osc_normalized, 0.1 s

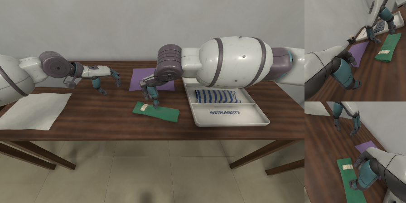R 617 5 891, -14 -8 -99, 86 48 -16, 52, tips 21 22 153, 30 95 155, 6 94 154. L 704 223 896, 13 -16 -98, -63 75 -21, 60, tips 21 -18 153, 30 -98 154, 5 -98 155. Base. Head 0 49. Camera 233 0 1321, 66 0 -75, 0 -100 0

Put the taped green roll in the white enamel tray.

[0.001, -0.010, 0.006, 0.008, -0.018, -0.081, 0.04, 0.000, -0.020, 0.000, 0.000, 0.014, 0.000, 0.000, 0.022, 0.000, 0.000, 0.000, 0.000, 0.000, 0.000, 0.000, -0.01, 0.000, 0.000, 0.000, 0.000, 0.000, 0.000, 0.000, 0.000, 0.000, 0.000, 0.000, 0.000, 0.000, 0.000]
